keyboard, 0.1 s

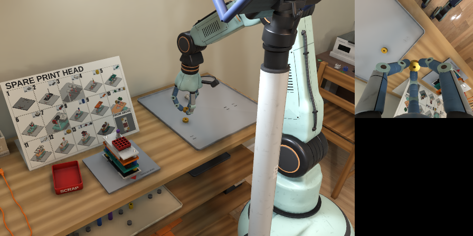R 71 671 1024, 0 100 0, -64 0 -77, 20, tips 0 -18 146, 17 10 146, -15 8 146. Base. Camera 826, 3 57 82, 100 -6 0

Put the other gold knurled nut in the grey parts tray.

> d14 f5 w15 e3 x14
